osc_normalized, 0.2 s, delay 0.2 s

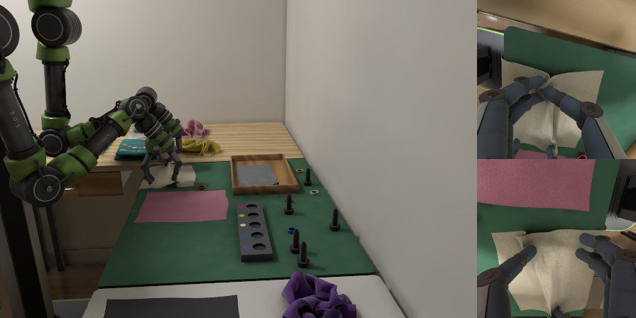R 392 73 30, -1 0 -100, -99 -12 1, 55, tips 0 -36 146, 12 39 147, -12 34 147. L 405 222 35, 0 0 -100, 99 14 0, 0, tips 0 -10 139, 12 -24 145, -12 -22 145. Base. Camera 589 -1149 509, 4 94 -33, 100 -5 -2

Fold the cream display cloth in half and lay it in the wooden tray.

[0.007, 0.002, 0.005, 0.000, 0.000, 0.000, -0.04, 0.000, 0.000, 0.000, 0.000, 0.000, 0.000, 0.000, 0.000, 0.000, 0.000, 0.000, 0.000, 0.000, 0.000, 0.000, 1.00, 0.000, 0.000, 0.000, 0.000, 0.000, 0.000, 0.000, 0.000, 0.000, 0.000, 0.000, 0.000]
